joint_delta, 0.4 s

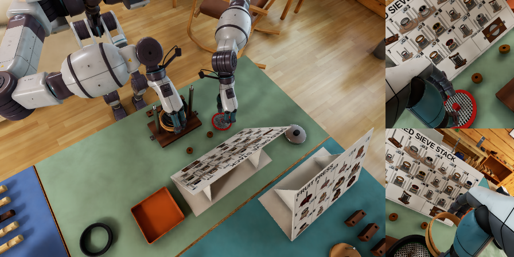R joints 128 26 -81 107 58 -95 81, 759 50 215, 0 -1 -100, 100 -7 0, 92, tips 21 2 153, 34 115 154, 9 116 154. L joints 129 63 -101 109 61 -54 49, 784 297 59, 0 0 -100, -99 13 0, 33, tips 21 -31 153, 33 -84 155, 9 -84 154. Torso joints 292. Base. Camera 1147 -133 937, -37 27 -89, 51 86 5

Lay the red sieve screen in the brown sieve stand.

R489483505570502491521485t501516501i499492501m500494500 L499499500500499500501489t501491498i500505498m500505498 T501 B500500500
